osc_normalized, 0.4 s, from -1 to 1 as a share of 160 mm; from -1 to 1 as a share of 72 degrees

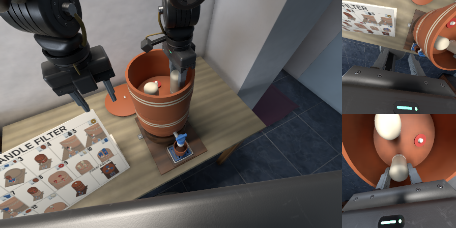R 501 -80 332, 0 0 -100, 94 34 0, 44. L 380 130 402, 0 0 -100, 36 -93 0, 54. Base. Head -7 57. Camera 119 -9 718, 54 -7 -84, -13 -99 0

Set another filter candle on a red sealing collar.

[0.007, -0.001, -0.076, 0.000, 0.000, 0.000, 0.30, 0.000, 0.000, 0.000, 0.000, 0.000, 0.000, 0.01, 0.000, 0.000, 0.000, 0.000, 0.000]
